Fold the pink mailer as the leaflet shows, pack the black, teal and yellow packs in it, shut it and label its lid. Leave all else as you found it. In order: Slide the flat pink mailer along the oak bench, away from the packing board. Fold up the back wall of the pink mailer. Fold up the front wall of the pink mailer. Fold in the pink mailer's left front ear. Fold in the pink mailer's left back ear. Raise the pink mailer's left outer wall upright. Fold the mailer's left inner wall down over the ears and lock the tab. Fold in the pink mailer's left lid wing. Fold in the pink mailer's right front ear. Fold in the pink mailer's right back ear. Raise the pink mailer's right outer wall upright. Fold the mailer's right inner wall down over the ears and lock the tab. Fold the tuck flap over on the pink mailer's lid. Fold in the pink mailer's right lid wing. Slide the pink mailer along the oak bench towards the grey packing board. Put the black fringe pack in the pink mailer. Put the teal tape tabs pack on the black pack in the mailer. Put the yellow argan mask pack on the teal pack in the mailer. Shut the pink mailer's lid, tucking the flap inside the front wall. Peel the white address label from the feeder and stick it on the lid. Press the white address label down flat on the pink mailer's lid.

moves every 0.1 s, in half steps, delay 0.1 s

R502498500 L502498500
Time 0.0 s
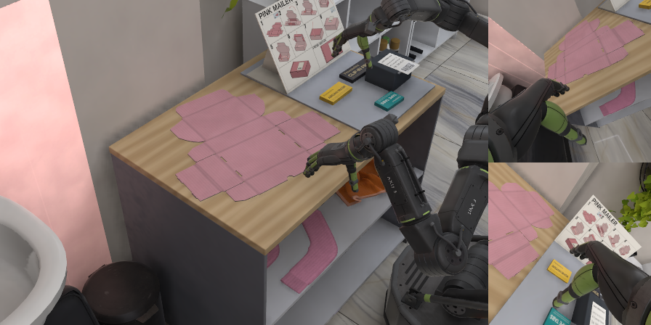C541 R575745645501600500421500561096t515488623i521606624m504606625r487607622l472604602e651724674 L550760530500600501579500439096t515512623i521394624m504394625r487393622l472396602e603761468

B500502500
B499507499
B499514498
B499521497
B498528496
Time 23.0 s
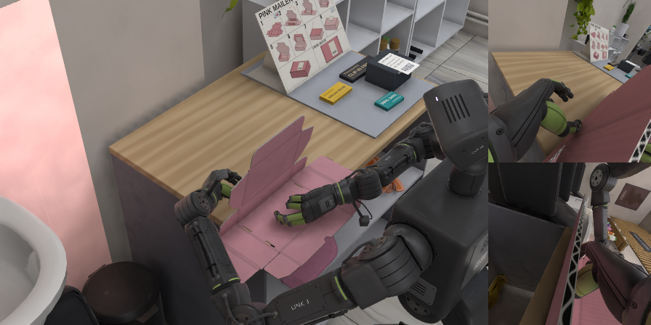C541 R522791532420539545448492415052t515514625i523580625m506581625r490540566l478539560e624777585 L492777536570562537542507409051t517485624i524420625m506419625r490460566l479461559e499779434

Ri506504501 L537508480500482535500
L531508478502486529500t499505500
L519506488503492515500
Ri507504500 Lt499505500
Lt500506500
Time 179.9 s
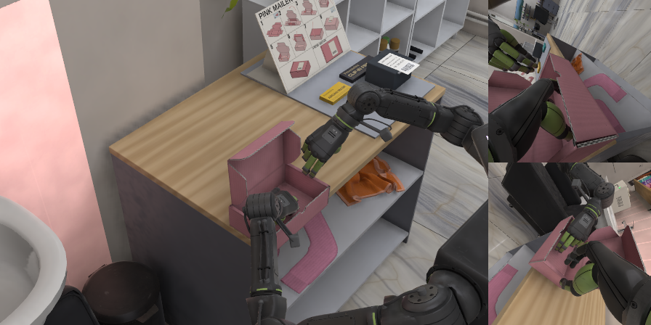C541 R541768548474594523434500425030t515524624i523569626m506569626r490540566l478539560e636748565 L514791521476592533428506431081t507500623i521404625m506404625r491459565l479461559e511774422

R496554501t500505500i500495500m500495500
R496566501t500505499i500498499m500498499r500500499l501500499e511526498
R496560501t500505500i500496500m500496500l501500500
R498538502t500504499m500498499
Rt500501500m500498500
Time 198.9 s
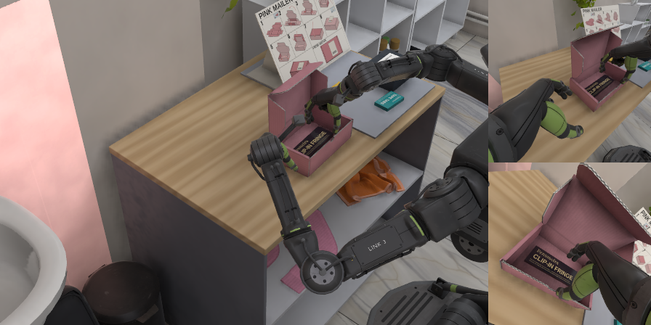C541 R553770597500600500421500561069t515505624i523589625m507589626r490540566l479539560e633737624 L520761550549582530553500415069t515496624i524411625m506411625r490460566l478461560e537762457

R583492561e581506551
R576496580e588506546
R571496585e591502541
R569494585500502500500
R572496583
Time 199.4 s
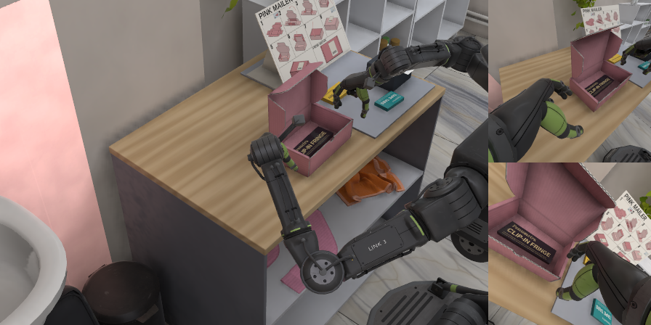C541 R574768615500600500421500562069t515505624i523589625m507589626r490540566l479539560e655737637 L520761550549582530553500415069t515496624i524411625m506411625r490460566l478461560e537762457

R574498582500504500500
R576498580500508500500
R579498579500510498500
R580498575500510498500
R580500575500512500500e591496496
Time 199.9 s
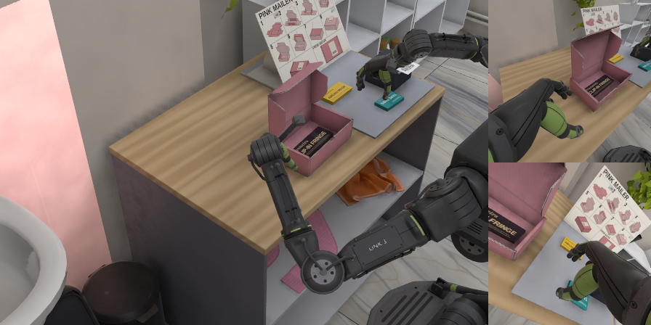C541 R594768637500600500425500566069t515505624i523589625m507589626r490540566l479539560e681740642 L520761550549582530553500415069t515496624i524411625m506411625r490460566l478461560e537762457

R574512572500510500500
R562542563500508500500
R541554546
R520534523
hold
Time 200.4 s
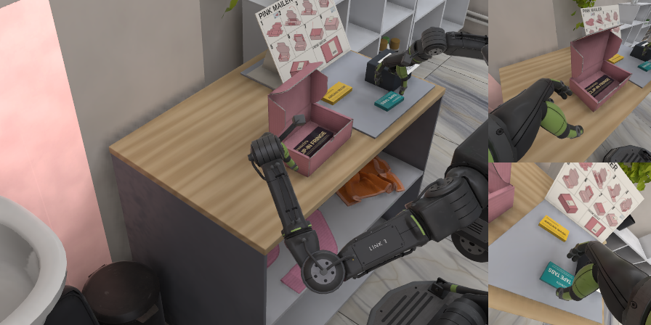C541 R610776653500600500430500571069t515505624i523589625m507589626r490540566l479539560e702742639 L520761550549582530553500415069t515496624i524411625m506411625r490460566l478461560e537762457

hold
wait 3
R500498498
hold
hold
hold
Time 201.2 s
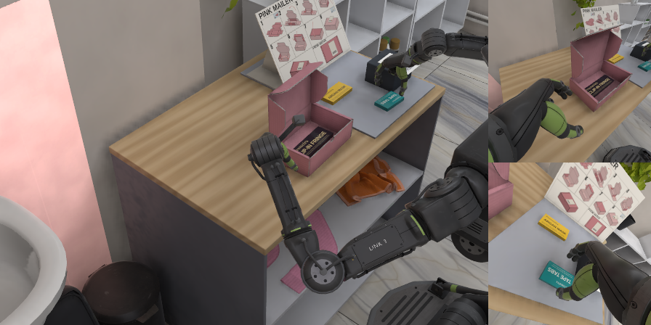C541 R610776653500600500430500571069t515505624i523589625m507589626r490540566l479539560e702742639 L520761550549582530553500415069t515496624i524411625m506411625r490460566l478461560e537762457

R504534499
R508568500
R508564500
R504536499
R502514498
